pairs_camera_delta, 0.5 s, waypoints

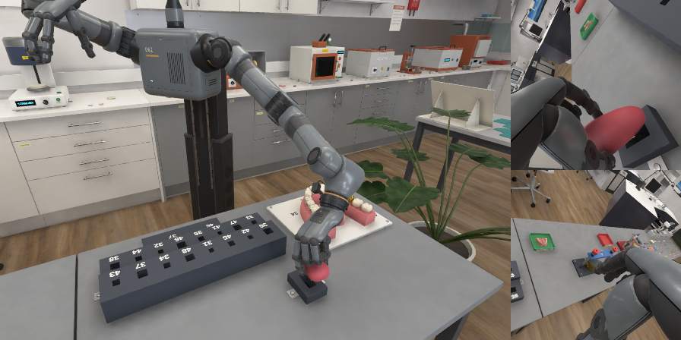R -438 -270 677, -1 90 44, -42 40 -82, 96, tips 17 -13 122, 29 106 123, 6 107 125, -18 107 121. L 135 219 664, 11 98 16, 81 -18 56, 29, tips 16 -14 124, 26 -74 125, 6 -44 71, -13 -41 63. Base. Camera 571, 1 -90 -44

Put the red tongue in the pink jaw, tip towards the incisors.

R: position x=-1 y=-1 z=+1 rotation rx=-0.1 ry=+0.0 rz=+0.0 | L: position x=+35 y=-88 z=+39 rotation rx=+0.9 ry=-0.2 rz=+0.4 grip=-15 thumb thumb_x=+1 thumb_y=-12 thumb_z=-1 index index_x=-1 index_y=+12 index_z=-2 middle middle_x=+0 middle_y=+0 middle_z=-5 ring ring_x=+0 ring_y=-1 ring_z=-5 | base forward=+0 left=+0 turn_left=+0.0
